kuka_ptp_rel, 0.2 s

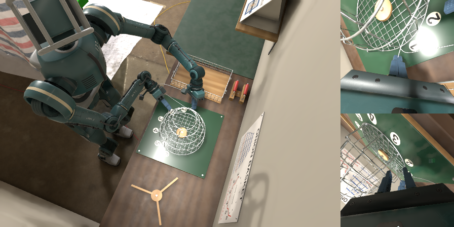R joints 31 -14 -78 75 -30 -101 26, 432 98 65, 78 -29 -55, -32 57 -75, 31. L joints 51 34 -59 74 77 -65 -107, 561 156 52, 16 -44 -88, -68 60 -43, 0. Torso joints 466. Base. Camera 619 -480 1297, -12 40 -91, 94 35 3

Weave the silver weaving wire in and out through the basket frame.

R: PTP_REL {A1 -0.18, A2 -0.56, A3 1.00, A4 -1.91, A5 -1.05, A6 0.68, A7 3.26}
R: GRIP(16.4)
